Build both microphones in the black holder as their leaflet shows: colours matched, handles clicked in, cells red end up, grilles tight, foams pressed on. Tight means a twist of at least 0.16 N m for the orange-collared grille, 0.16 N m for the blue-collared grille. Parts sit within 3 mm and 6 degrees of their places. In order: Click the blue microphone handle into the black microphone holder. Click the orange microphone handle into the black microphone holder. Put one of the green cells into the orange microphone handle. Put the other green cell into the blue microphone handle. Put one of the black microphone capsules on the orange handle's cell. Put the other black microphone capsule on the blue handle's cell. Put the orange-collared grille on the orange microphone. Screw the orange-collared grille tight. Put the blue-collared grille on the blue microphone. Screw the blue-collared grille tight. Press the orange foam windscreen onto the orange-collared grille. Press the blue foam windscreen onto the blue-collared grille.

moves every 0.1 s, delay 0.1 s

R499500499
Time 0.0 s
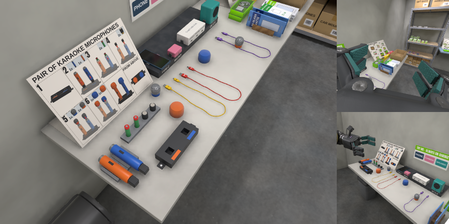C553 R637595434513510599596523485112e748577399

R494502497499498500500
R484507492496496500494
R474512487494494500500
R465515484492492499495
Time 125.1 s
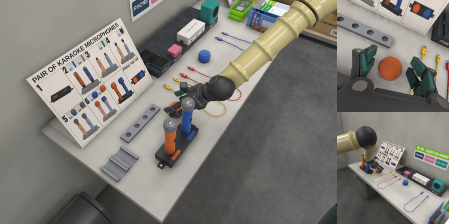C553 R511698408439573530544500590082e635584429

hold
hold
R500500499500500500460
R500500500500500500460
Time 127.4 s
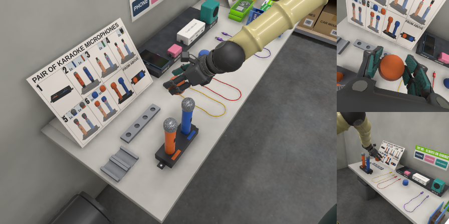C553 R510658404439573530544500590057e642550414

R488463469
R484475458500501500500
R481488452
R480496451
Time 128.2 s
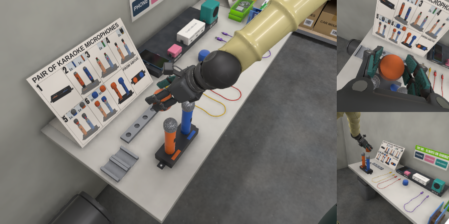C553 R498646372439573531545500589057e626539397

R496500489
hold
hold
hold
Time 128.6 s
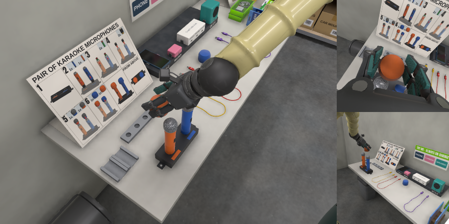C553 R496646368439573530545500589057e622539395

R508501493
R516503485
R520504482500500501500
R517505484
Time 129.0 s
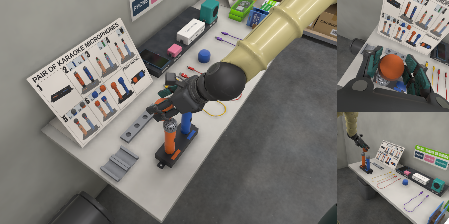C553 R501646364439573530545500589057e623538395

R510508490
R503510496
R501512499
R500512500
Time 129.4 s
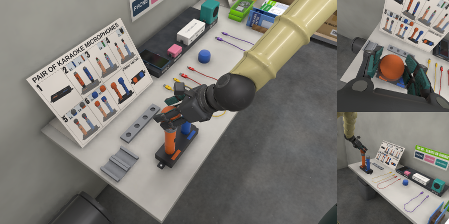C553 R504651360439573530545501589057e623539396

R500508500
hold
hold
hold
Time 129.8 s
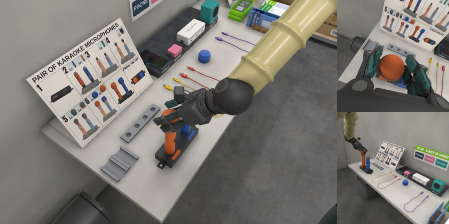C553 R505653360439573530545501589057e622541396

R500506500
R500512500
R500514500e492506500
R500511500e493504500
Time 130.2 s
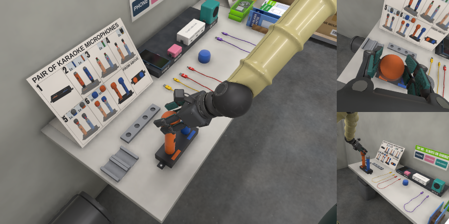C553 R505657360439573530545501589057e620543397

R500506499e496503501
hold
hold
R500503500500500500514
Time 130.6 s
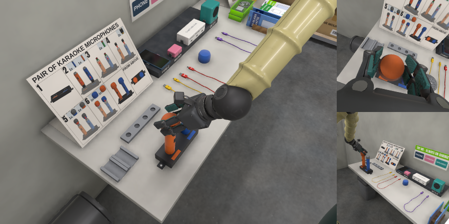C553 R505657360439573531545500589057e619543397

R500501500
hold
hold
R500499500
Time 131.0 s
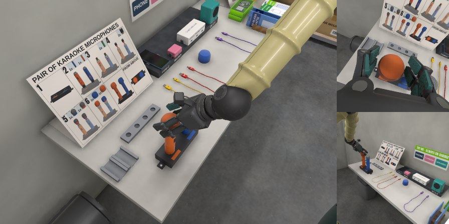C553 R505658360439573531545500589072e619543397

hold
hold
hold
R500488499
R500475500
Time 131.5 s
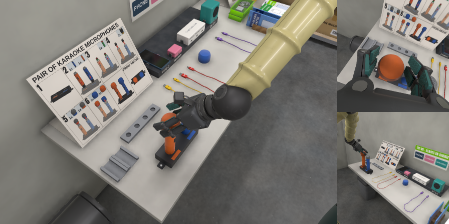C553 R504656360438573530545500589072e620542396

R502464504500501500500
R504457509500502500504
R506454517500502500500
R508454524500503500504
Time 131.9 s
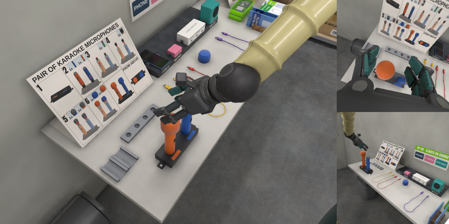C553 R506641363439573532546500589076e628535394

R510456530500504500500
R511460535500504500500
R513467540500504500500
R515475545500505500503
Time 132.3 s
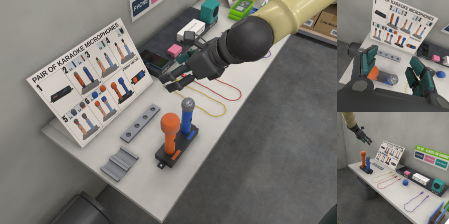C553 R511621379441573535552501586078e648528395

R515481548501505500500
R516486550501505500500
R517490551501504500500
R517493551500504500500
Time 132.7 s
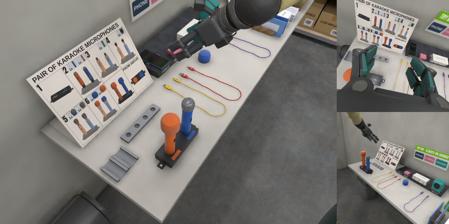C553 R517615398443572539557500582081e658530399

R517496552500504501500
R517497552501505501500
R517498551501505500500
R517499551501504500500
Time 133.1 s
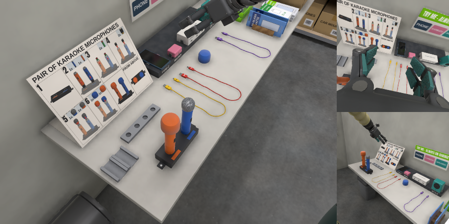C553 R525613424445572543562501578081e671536407

R517502551501504500500
R517504552501505500500
R517507550500505500500
R516511550500504500500
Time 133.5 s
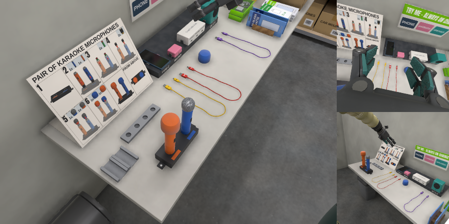C553 R532615443448572546566500575081e677541411

R516516549501505500500
R516521547501505501500
R515527543501505501500
R513532539501505500500
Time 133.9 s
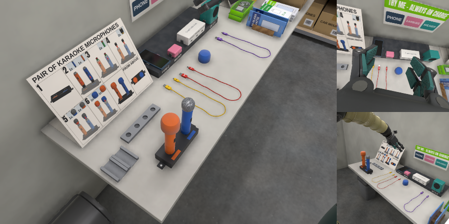C553 R539623465450571549571501570081e681548416

R511538534501505500500
R509543529501505500500
R508548523501504500500
R506549518501504501500
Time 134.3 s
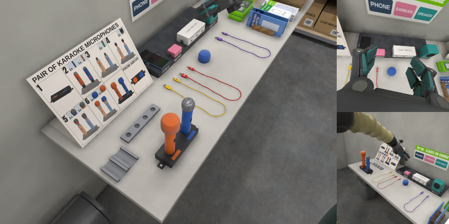C553 R543640479454571553576500565081e680556422

R506551516500504501500
R505551515500504500500
R505551515501504500500
R504550514501504500500
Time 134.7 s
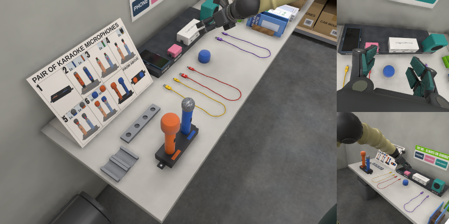C553 R546662487457571556580500560081e676566428

R504546510
R503539506500502500500
R502530503
R500520500
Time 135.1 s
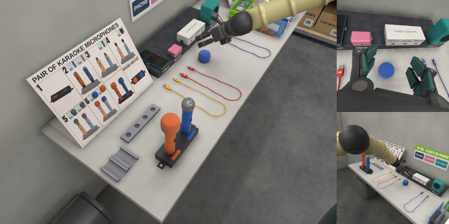C553 R547682491460571558582500557082e671578433

R499510499
hold
hold
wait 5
R497510499
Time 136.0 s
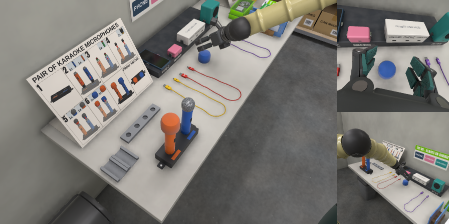C553 R547685491460571558582500557082e670581434

R496520499501500501500
R496528500
R499528500
R500524499500499500500
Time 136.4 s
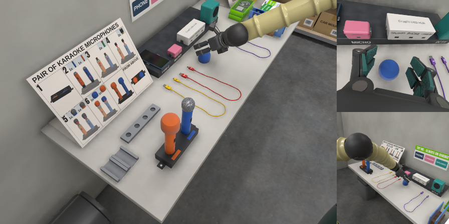C553 R546693491459570559582500557082e668587436

R500517499
R500508499
hold
hold
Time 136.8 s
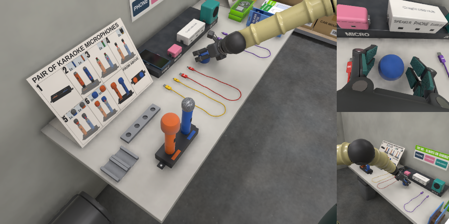C553 R546701491459570558582500558082e667592437

R500499500500500500460
R499499500500500500460
R499499500500500500460
R500500499500500500460
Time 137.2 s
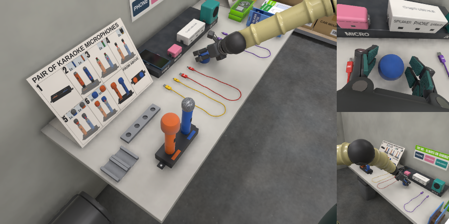C553 R546701491459570558582500558058e667592437

R500501499500500500490
R500500500500500500490
R500500500500500500490
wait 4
R499489499
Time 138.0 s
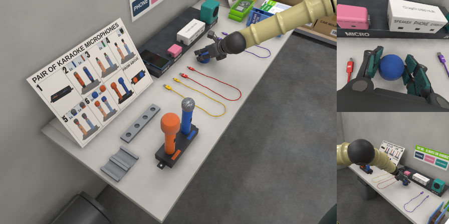C553 R546701491459570558582500558056e667592437

R499477499
R499464498
R499457495
R496456485
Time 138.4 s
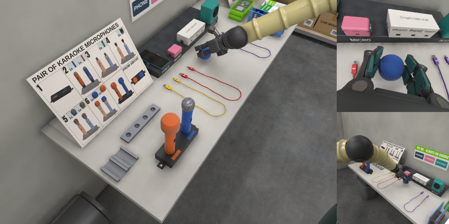C553 R546692490458570558582500558056e669586436

R492459475500499500500
R487466464500498500500
R485475457500497499500
R484480453500497499500
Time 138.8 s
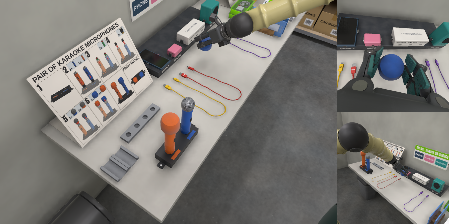C553 R543675481457570558581501559056e671575432

R483481453500497500500
R484481452499497500500
R484481452499497500500
R484482452500497500500
